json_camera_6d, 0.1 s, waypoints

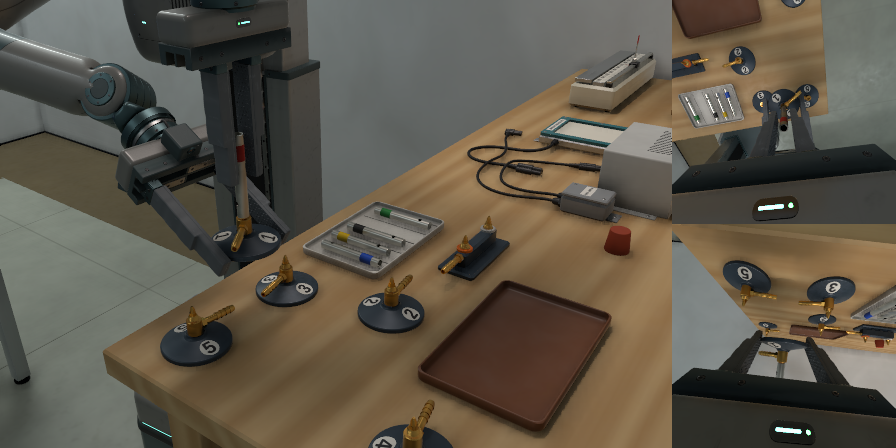R -96 25 724, 66 69 -28, 65 -35 67, 79. L -102 -59 685, 2 89 45, -64 36 -68, 23. Camera 446, -1 -89 -45
{"right": {"position": [-0.096, 0.025, 0.724], "rotation": [-0.366, 0.627, 0.688, 0.653, -0.354, 0.670], "gripper": 0.079}, "left": {"position": [-0.102, -0.059, 0.685], "rotation": [0.768, 0.279, -0.577, -0.640, 0.355, -0.681], "gripper": 0.023}}

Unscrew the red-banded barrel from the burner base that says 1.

{"right": {"position": [-0.096, 0.024, 0.724], "rotation": [-0.364, 0.630, 0.686, 0.653, -0.353, 0.671], "gripper": 0.069}, "left": {"position": [-0.102, -0.059, 0.684], "rotation": [0.145, 0.442, -0.886, -0.989, 0.078, -0.123], "gripper": 0.023}}
